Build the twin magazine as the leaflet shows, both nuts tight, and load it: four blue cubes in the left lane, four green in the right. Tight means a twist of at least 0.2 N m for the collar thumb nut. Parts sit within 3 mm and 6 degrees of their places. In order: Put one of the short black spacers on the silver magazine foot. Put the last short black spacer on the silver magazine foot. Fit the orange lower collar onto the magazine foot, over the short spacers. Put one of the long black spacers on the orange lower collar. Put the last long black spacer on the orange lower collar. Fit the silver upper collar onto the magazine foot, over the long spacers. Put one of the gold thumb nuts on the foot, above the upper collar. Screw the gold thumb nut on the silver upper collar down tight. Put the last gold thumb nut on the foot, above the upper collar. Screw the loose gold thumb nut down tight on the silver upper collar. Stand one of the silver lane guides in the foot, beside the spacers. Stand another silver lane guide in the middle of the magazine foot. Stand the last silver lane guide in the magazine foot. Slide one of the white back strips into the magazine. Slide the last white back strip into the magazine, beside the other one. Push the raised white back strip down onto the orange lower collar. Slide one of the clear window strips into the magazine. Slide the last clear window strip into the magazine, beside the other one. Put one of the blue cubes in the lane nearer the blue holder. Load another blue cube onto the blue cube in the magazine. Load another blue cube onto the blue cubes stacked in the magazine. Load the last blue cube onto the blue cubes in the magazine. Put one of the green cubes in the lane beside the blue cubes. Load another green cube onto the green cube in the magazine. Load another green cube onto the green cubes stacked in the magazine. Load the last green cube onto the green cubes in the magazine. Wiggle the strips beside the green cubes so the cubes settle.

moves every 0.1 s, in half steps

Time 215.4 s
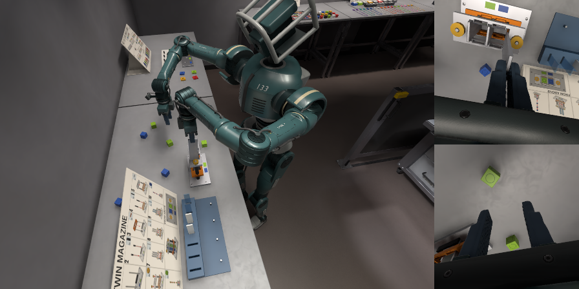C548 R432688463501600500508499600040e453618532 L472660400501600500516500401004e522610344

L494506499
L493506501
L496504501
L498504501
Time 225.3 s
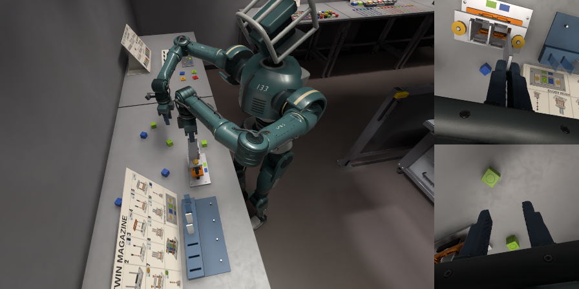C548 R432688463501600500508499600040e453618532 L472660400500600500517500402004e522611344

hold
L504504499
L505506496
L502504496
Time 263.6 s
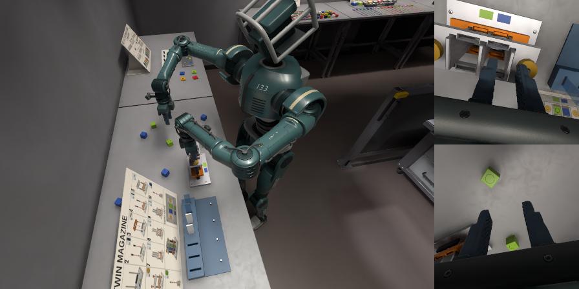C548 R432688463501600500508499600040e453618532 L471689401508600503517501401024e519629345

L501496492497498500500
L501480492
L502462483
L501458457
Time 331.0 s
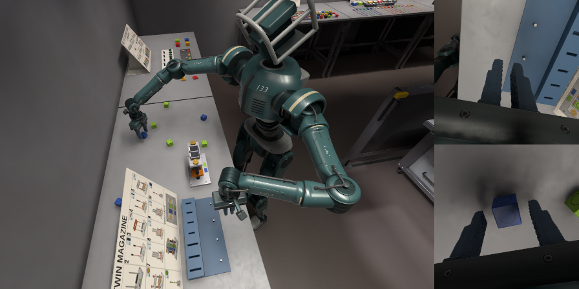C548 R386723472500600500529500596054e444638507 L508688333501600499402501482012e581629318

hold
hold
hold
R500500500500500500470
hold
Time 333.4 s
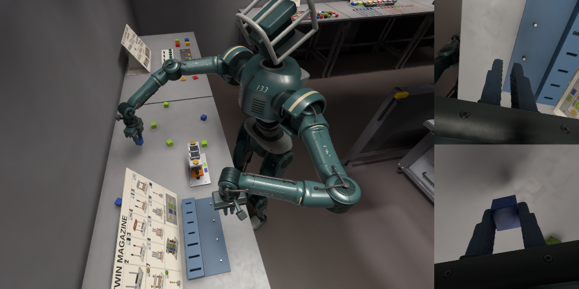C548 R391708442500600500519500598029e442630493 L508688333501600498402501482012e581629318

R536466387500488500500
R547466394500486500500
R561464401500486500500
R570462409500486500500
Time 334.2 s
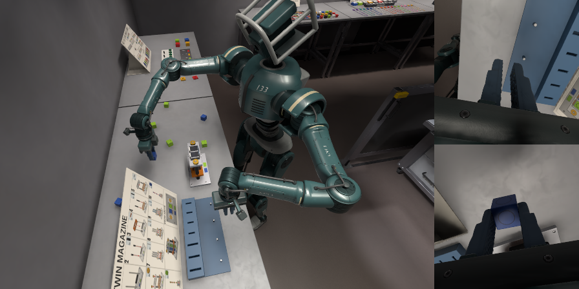C548 R423692406499600500499500600029e445620475 L508688333501600499402501482012e581629318

R612466475500488500500
R617466484499488498500
R618468496500488497500
R618470504500488497500
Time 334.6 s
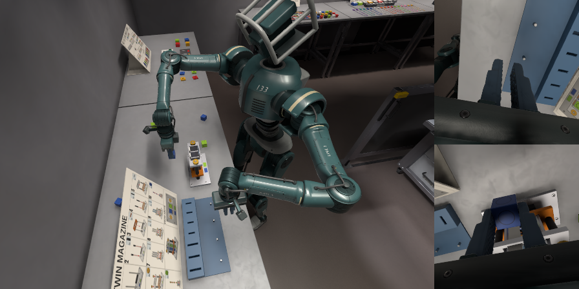C548 R448685403499600500489500599029e446613475 L508688333501600499402501482012e581629318

R616472508502490499500
R610476508500490500500
R585490505
R552504504500496497500
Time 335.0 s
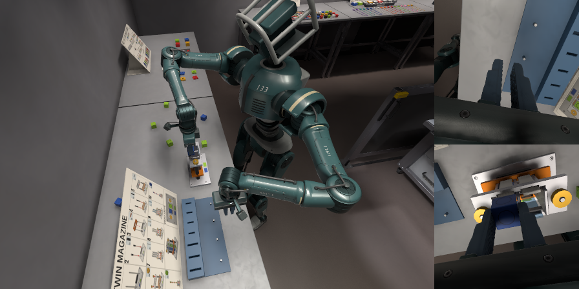C548 R468682405499600500484500599029e447608474 L508688333501600499402501482012e581629318

R525508502
hold
hold
hold
R500502500
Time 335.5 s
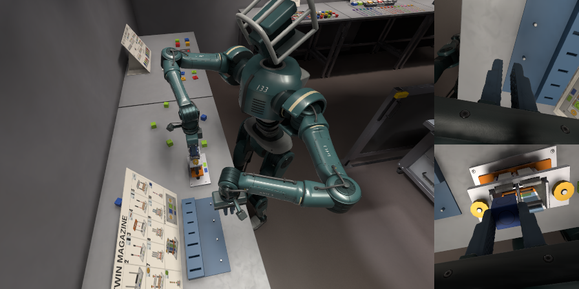C548 R470682405500600500483500599029e447608473 L508688333501600498402501482012e581629318

R501504502
R503508500
R501508502500498503500
R501508502
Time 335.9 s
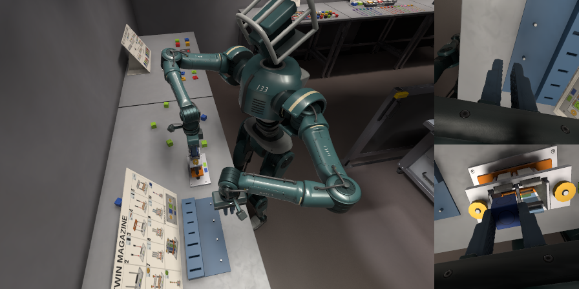C548 R470684405499600500482500598029e447609473 L508688333501600499402501482012e581629318

R500508500
R500510500
R500510500
R500510500e502498496
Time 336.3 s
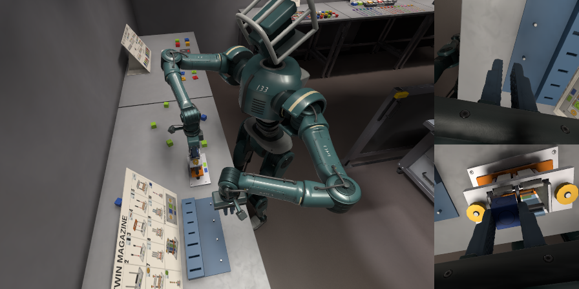C548 R470686405499600500482500598029e447610472 L508688333501600498402501482012e581629318

R500510500
hold
R500502500
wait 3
R499500498
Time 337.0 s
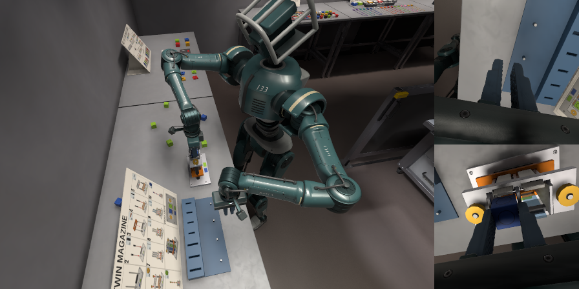C548 R470687405499600500482500598029e447609472 L508688333501600499402501482012e581629318

hold
hold
hold
R500500500500500500525
hold
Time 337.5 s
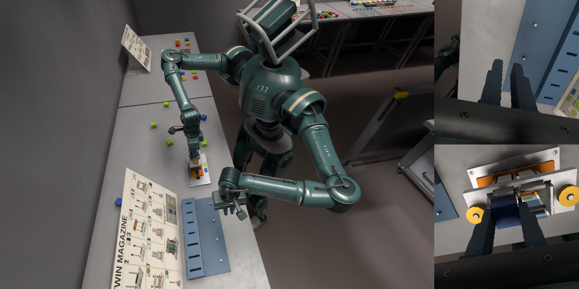C548 R470687405499600500482500598035e447609472 L508688333501600499402501482012e581629318

hold
hold
hold
hold
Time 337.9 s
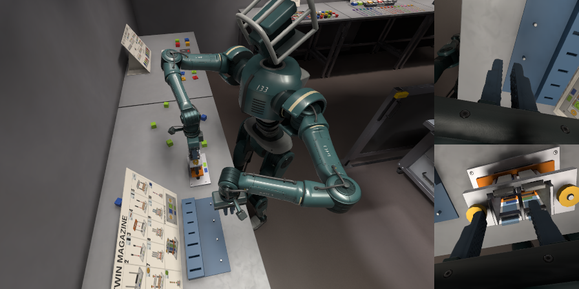C548 R470687405499600500482500598054e447609472 L508688333501600499402501482012e581629318

hold
hold
R493484504
R481468508
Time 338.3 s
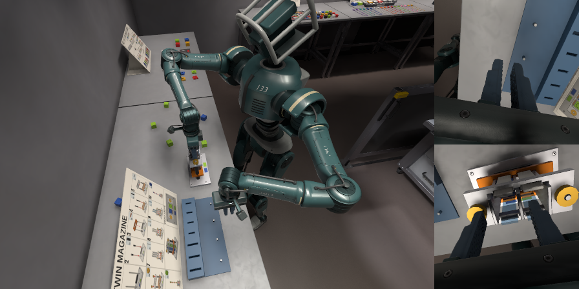C548 R469685405499600500482500598054e447609472 L508688333501600499402501482012e581629318

R450466518
R418474526
R397486536
R388494538
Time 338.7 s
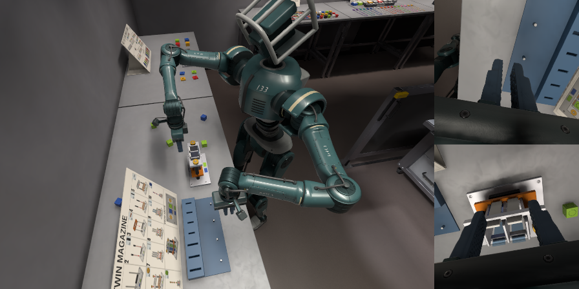C548 R451680412499600500482500598054e445608482 L508688333501600499402500482012e581629318

R388498538
R387498539
R391500538
R400502536501502502500
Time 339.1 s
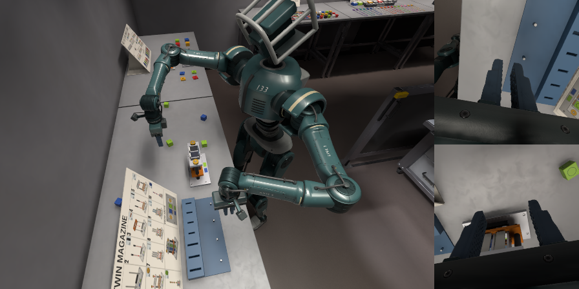C548 R428680420499600500482500598054e444611491 L508688333501600498402500482012e581629318

R424508527
R450514518
R478510508
hold
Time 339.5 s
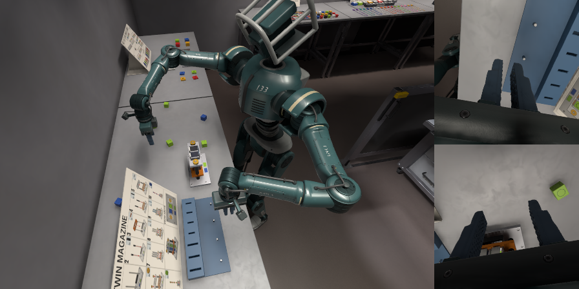C548 R419682423499600500483500599054e443613492 L508688333501600498402501482012e581629318

hold
R500500500
hold
B499502503
B496509510
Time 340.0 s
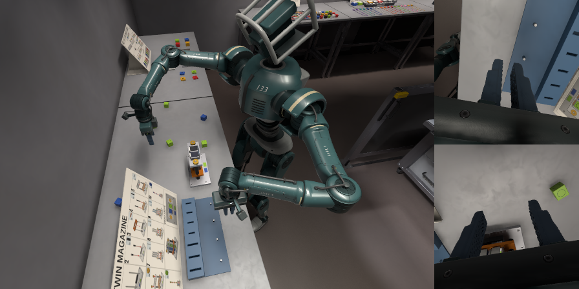C548 R419682423499600500483500598054e443613492 L508688333501600498402501482012e581629318

B492517520
B488524528
B486527532
B487526530
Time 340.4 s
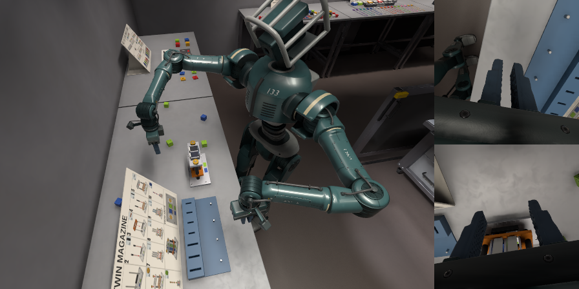C548 R430682406499600500475500597054e449613478 L526688323501600499403501475012e600629315

B490522525
B493514517
B499506509
B509505513
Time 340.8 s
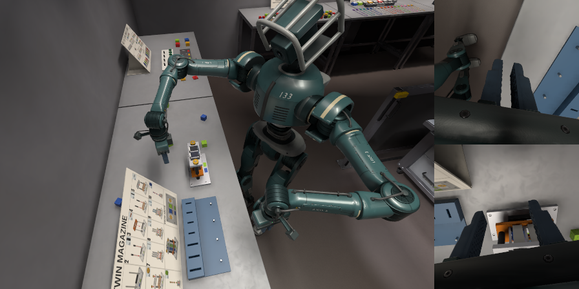C548 R440682395498600500470499595054e454613467 L540688317501600499405500469012e614629313

L496500501499500498500 B520509528
B528515542
L502504493 B529516543
B521512531
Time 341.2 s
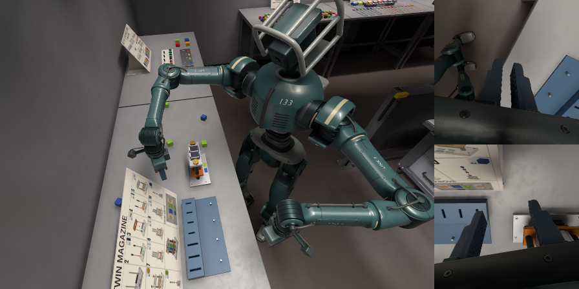C548 R440682370499600500460499592054e448613444 L548688303502600499409501460012e622629307

hold
hold
hold
hold
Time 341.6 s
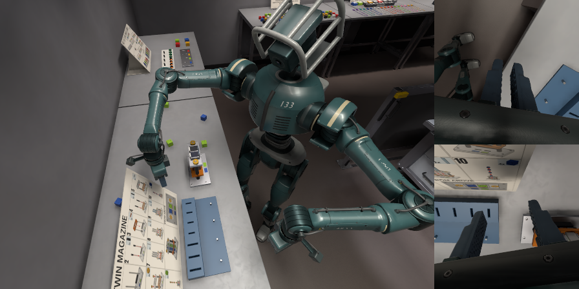C548 R441682366499600500458500591054e447613439 L550687302501600498409501458012e624629306

hold
hold
hold
R500480500
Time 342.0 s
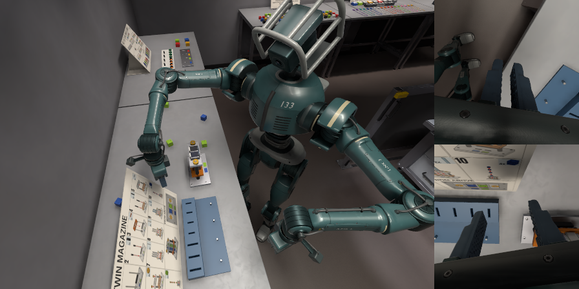C548 R441682366499600500458500591054e447613439 L550688301501600498409501458012e624629306

R499458498
R494426499500498503500
R490404500498496504500
R480390501495492507500
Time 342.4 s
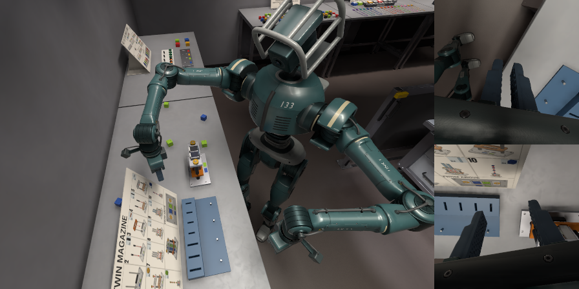C548 R440667366497600499457500590054e448607440 L550688301501600498409501458012e624629306

R466390500493488511500
R445396499490480519500
R426412499485470526500
R402442498477462532500
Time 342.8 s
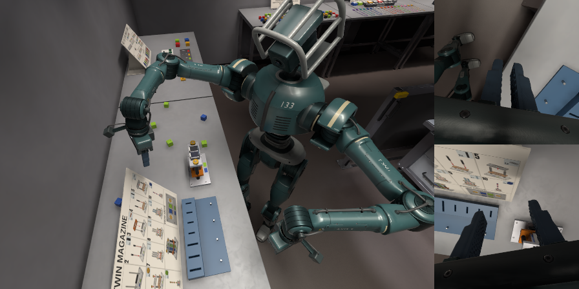C548 R429645366485598489443500582054e449600445 L550688301501600498409501458012e624629306

R387474495470456535500
R383506493465454536500e482532566
R393532493464456532500
R410556494466460525500
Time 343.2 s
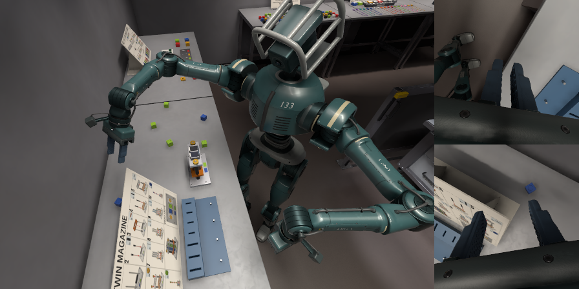C548 R405645364470586459420500560054e445606457 L550688301501600498409501458012e624629306

R422572494468466518500
R438586497473474514500
R453592497478480511500
R465598498482484507500
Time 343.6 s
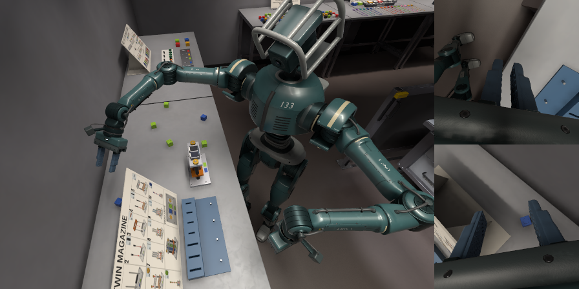C548 R391661363472573438409500542054e443620463 L550688301501600498409501458012e624629306

R470600499487486506500
R477602498488490505500
R485600497491492502500
R490600500494494502500
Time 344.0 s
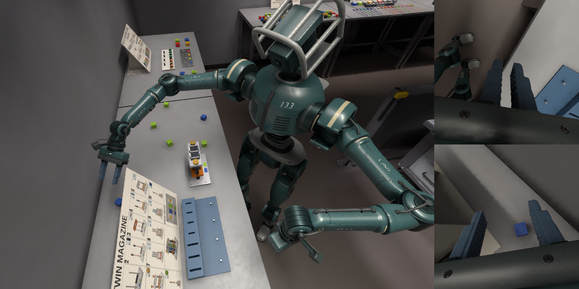C548 R386683363475566430406500534054e443634461 L550688301501600498409501458012e624629306

R493598501
R496596501497498503500
R497588500
R498574501
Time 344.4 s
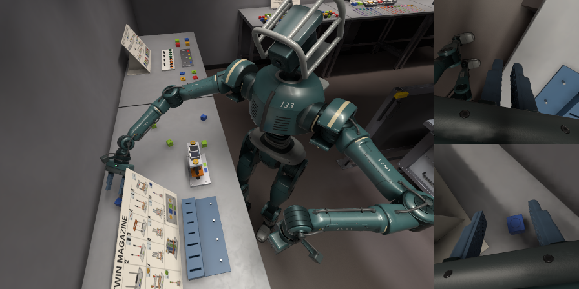C548 R384703363476564427405500532054e446647456 L550688301501600498409501458012e624629306

R500554500
R500530500
R500510500500500500500
hold
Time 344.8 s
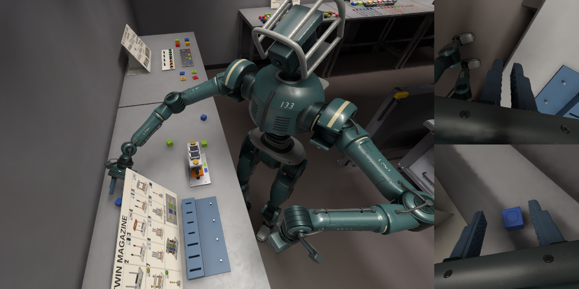C548 R384711363476564427405500532054e447651453 L550688301501600498409501458012e624629306

hold
R495510494
R491524489
R494538489
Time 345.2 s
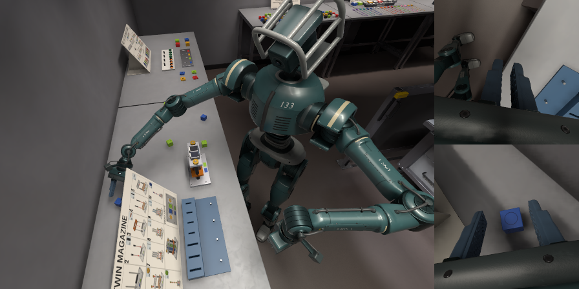C548 R383714362476564427405500531054e449653450 L550688301502600498409501458012e624629306

R496542495500498500500
R500540500
R500532500
R500518500
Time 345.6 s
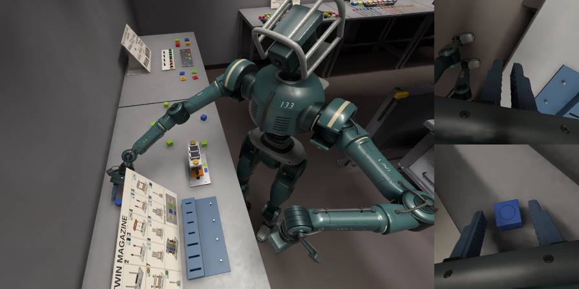C548 R383722361477564427405500530054e452658442 L550688301502600498409501458012e624629306

R500506500
hold
hold
R500500500502500499470
hold
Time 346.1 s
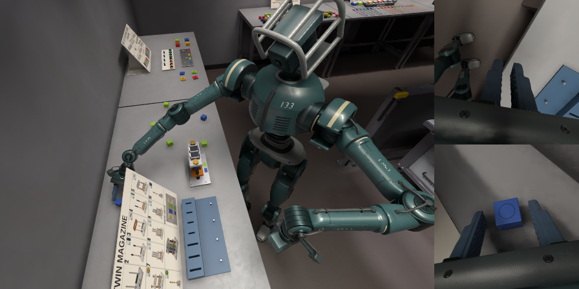C548 R383722361477564427405500531054e453659441 L550688301501600498409501458012e624629306

hold
hold
hold
hold
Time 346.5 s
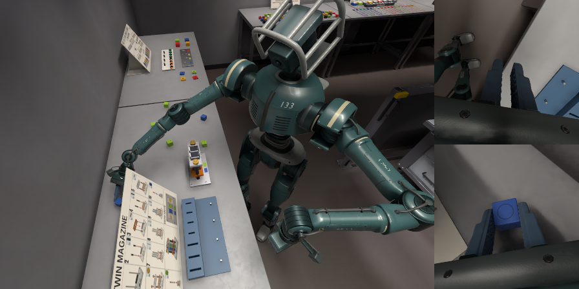C548 R383722361477565427405500531029e453658441 L550688301501600498409501458012e624629306

hold
R500500500500500500494
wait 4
R499480498
R499458498498500501500
R500434503
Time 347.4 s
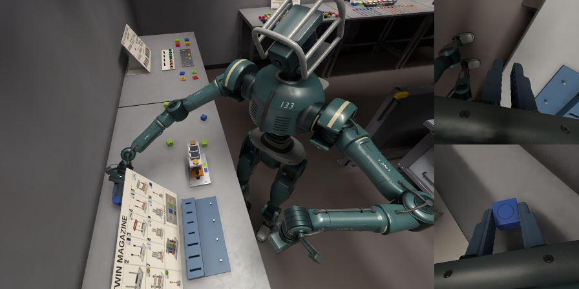C548 R383716361476564427405500531029e451656445 L550688301501600498409501458012e624629306

R505422506500496500500
R509410511500492500500e472438554
R516410516499488498500e478444552
R523410528499480498500
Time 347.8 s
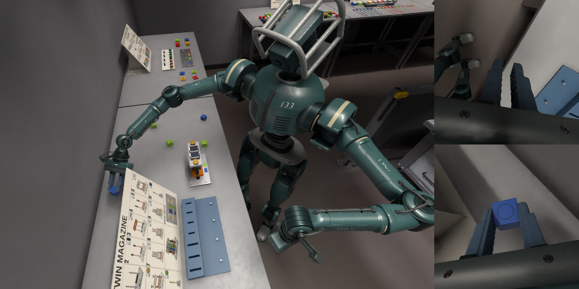C548 R385697364481564426403500524029e445645457 L550688301501600498409501458012e624629306

R535414539500470500500
R549430556500458500500
R563446570502448499500
R576466583500438497500
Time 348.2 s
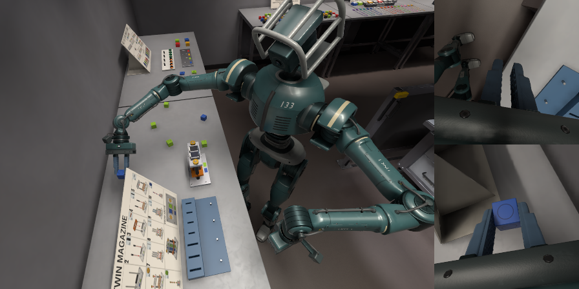C548 R397683377506565424400500492029e445639471 L550688301501600498409501458012e624629306

R585484588499432498500
R596492582499426498500
R604492572499424498500
R611492562499422498500
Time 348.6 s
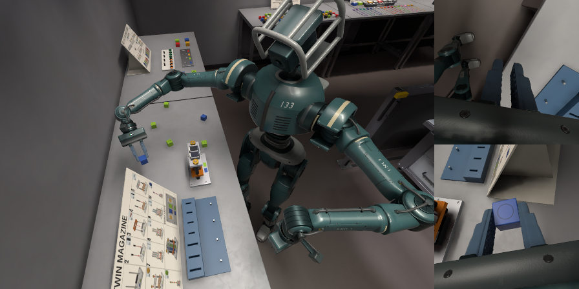C548 R418681394543565437418499443029e447638480 L550688301501600498409501458012e624629306

R614492554499424498500
R621492543502424499500e497494497
R622492534502424499500e495496488
R623490523499424498500e495498481
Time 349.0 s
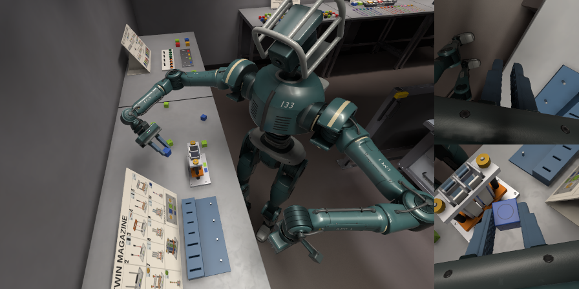C548 R443680403570565470460500408029e447637481 L550688301502600498409501458012e624629306

R622490516499426498500
R617494510499430498500
R608498505500436497500
R579506502500452497500
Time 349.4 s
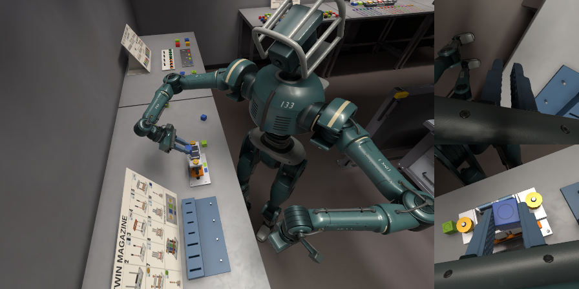C548 R467679405576565506508500400029e445639474 L550688301502600498409501458012e624629306

R547512500499470498500
R521510501499486498500
R507504499
hold
hold
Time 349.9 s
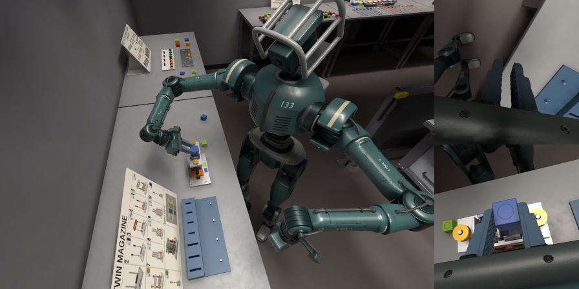C548 R471680405576564513517500402029e445640470 L550688301501600498409501458012e624629306

R500500500
R498504501502500499500
R498506501502500496500
R497508500501498494500
R497510500
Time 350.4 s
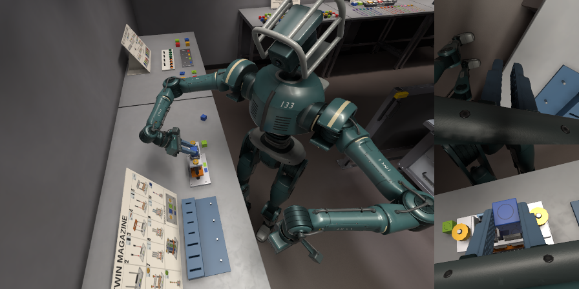C548 R471682405577562514518500402029e445641470 L550688301501600498409501458012e624629306

R498510501502500499500
R500510500
R500510500500500500500
R500512500
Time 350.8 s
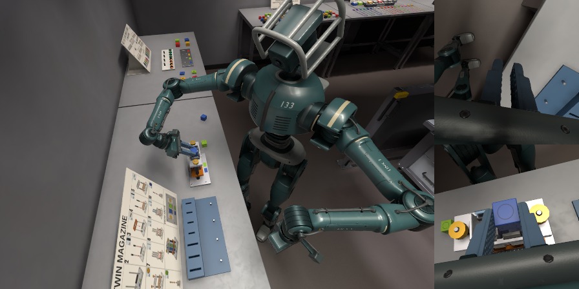C548 R471684405577562514518500402029e445642469 L550688301501600498409501458012e624629306

R500512500
R500510500
hold
hold
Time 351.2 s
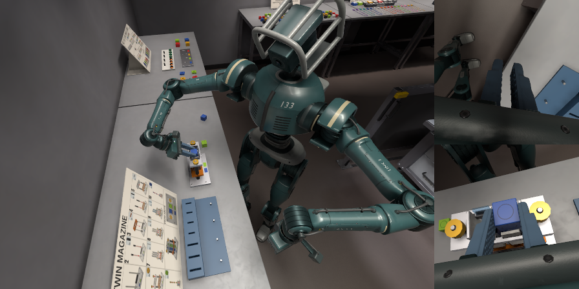C548 R471686405577562514518500402029e445643469 L550688301501600498409501458012e624629306

hold
R500500500500500500515
hold
hold
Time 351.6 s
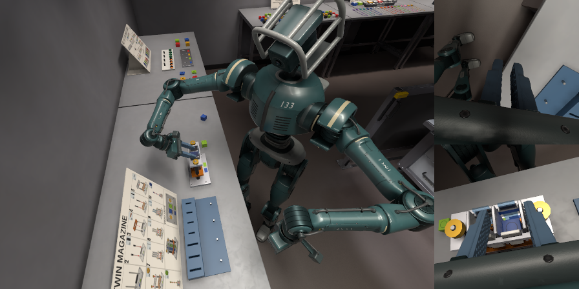C548 R471686405577562514518500402044e445643469 L550688301501600498409501458012e624629306

hold
hold
hold
R500488500
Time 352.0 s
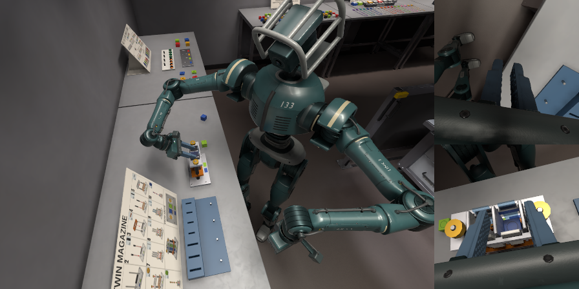C548 R471686405577562514518501402044e445643469 L550688301501600498409501458012e624629306

R500470500
R500464500
R500472500
R500484500
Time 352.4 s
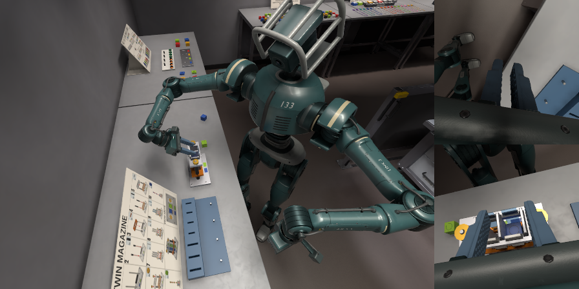C548 R471679405577562514518500402044e445641470 L550688301501600498409501458012e624629306

R500494500
hold
hold
R500500500 B499500497
B499498488
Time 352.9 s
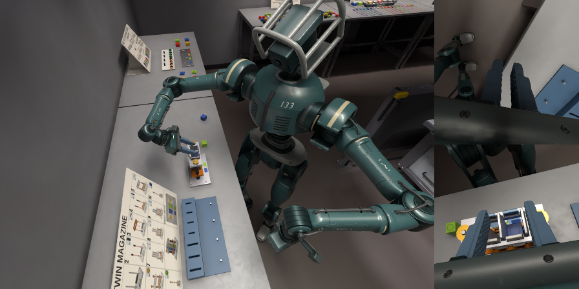C548 R471679406577562514517500402044e445641470 L549688301501600498409501458012e624629306

B498497474
B497495460
B496494449
B495493440
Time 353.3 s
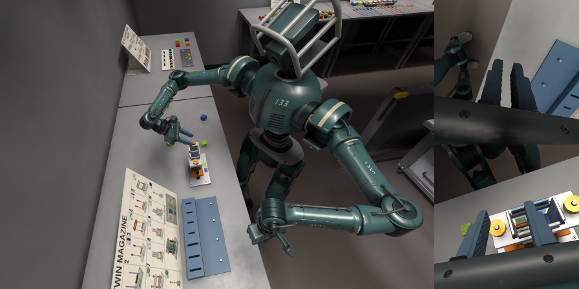C548 R468679421579562504504500400044e450641486 L532688308501600498405501470012e610629303

B495492433
B494491427
B494491424
B494492425
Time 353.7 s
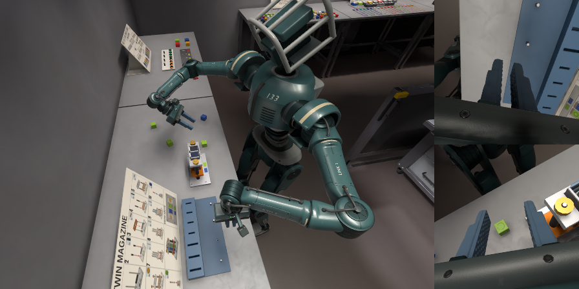C548 R468679448577562486482500402044e464641515 L506688324501600498400501492012e581629302

B494492428
B495492433
B496493442
B496494452
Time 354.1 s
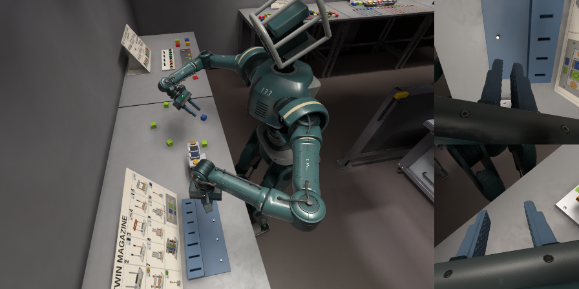C548 R473679471573562472464500407044e483641538 L486688342501600498401501511012e554629306

B497496463
B498497476
B500499489
hold
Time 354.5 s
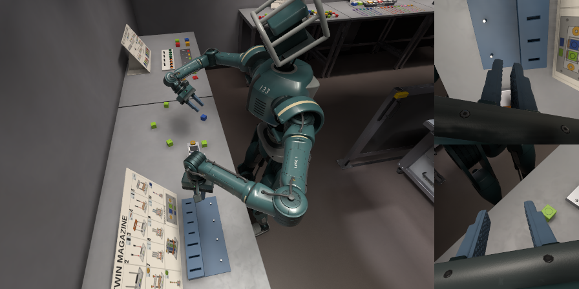C548 R475679479572562467458500409044e491641546 L481688348500600498401501517012e544629309

hold
hold
hold
hold
